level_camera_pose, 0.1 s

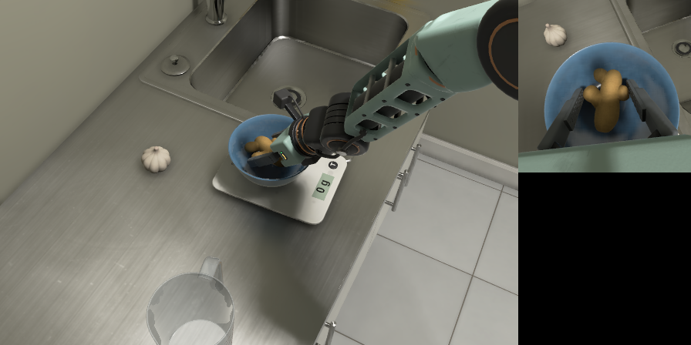R 14 806 672, -53 74 41, 60 0 80, 64. Camera 875, 0 79 61, 100 0 0
R504701418447574541560500580064

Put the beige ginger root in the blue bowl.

R504702418447574541560500580055
